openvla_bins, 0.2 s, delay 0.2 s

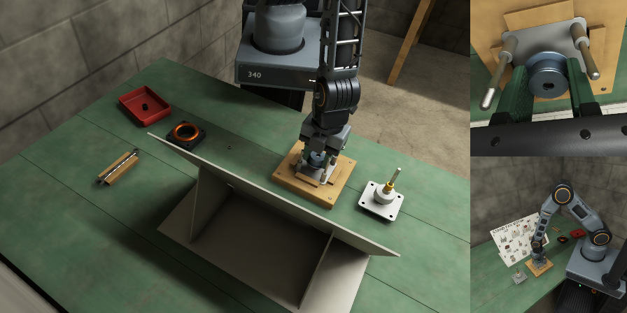R 198 -1 809, -1 67 74, 83 42 -37, 37. Base. Camera 1465, 1 -67 -74

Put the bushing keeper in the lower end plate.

128 130 131 128 128 128 73 128 128 128
